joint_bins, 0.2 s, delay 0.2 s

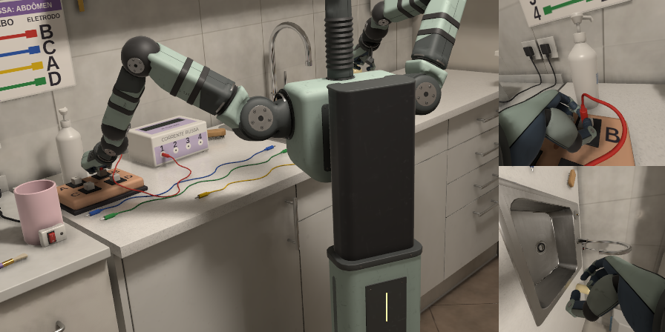R joints 169 32 16 117 33 0 -68, 525 -303 224, 32 -49 -81, 85 53 1, 12, tips 14 22 91, 15 57 91, 5 36 62, -9 33 55. L joints 165 49 -47 108 -19 19 9, 450 571 61, 62 -24 -75, -43 -90 -7, 1, tips 18 -29 90, 15 -48 92, 6 -38 53, -9 -36 47. Torso joints 721. Base. Camera -1279 609 614, 91 -25 -33, -29 -95 -8

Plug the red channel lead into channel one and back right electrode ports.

129 128 128 129 128 128 128 40 128 128 128 128 128 128 128 128 128 128 128 128 129 128 127 129 127 128 128 12 128 129 128 128 127 127 128 128 128 128 128 128 128 128 128 128
